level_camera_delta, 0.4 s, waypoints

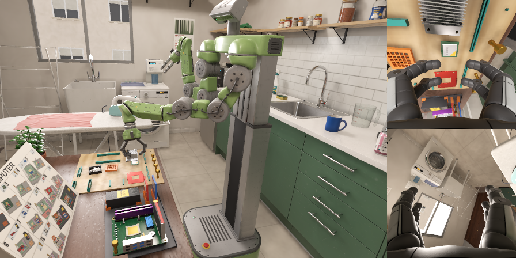R -168 145 1776, -44 62 65, -55 39 -74, 126, tips 18 -74 147, 18 74 147, -18 74 147, -18 -74 147. L -287 564 1106, 17 96 -23, 94 -9 32, 43, tips 18 33 135, 18 -26 130, -18 -26 130, -18 27 130. Base. Camera 1381, 1 34 94, 100 -4 0

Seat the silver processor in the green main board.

R500500500t500500500i500500500m500500500r500500500 L500506499500500501497t500495495i500498500m500499500r500501500 B500500500
